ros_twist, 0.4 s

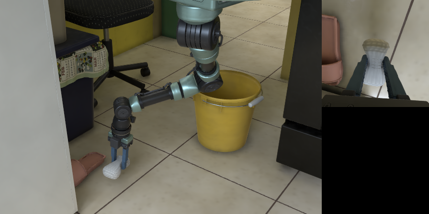R 369 58 83, 12 4 -99, -95 -29 -12, 33. Camera -618 781 997, 63 -60 -49, -69 -72 -1

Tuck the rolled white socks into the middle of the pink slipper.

twist: {linear: {x: 0.177, y: 0.010, z: 0.011}, angular: {x: -0.01, y: 0.01, z: -0.09}}
gripper: {position: 0.029}
